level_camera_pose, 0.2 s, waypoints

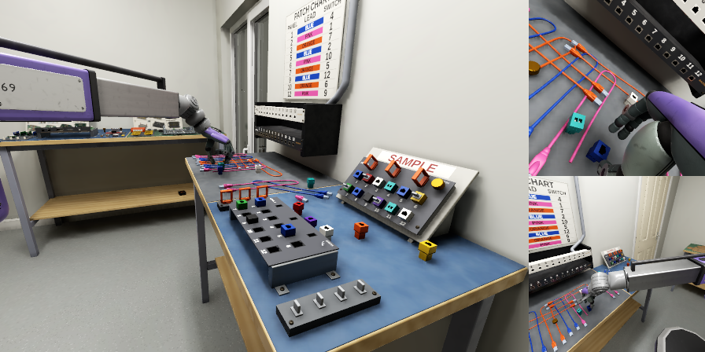R -168 227 942, 0 100 0, 95 0 32, 37, tips 15 22 122, 24 73 123, 6 74 123, -8 31 79, -18 32 71. Base. Camera 285, 0 29 96, 100 -2 0
R458557486500600500595500532037t500500500i500500500m500500500r500500500l500500500 B500500500

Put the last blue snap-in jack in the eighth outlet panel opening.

R458558486500600500595500531037r500500499l501500500
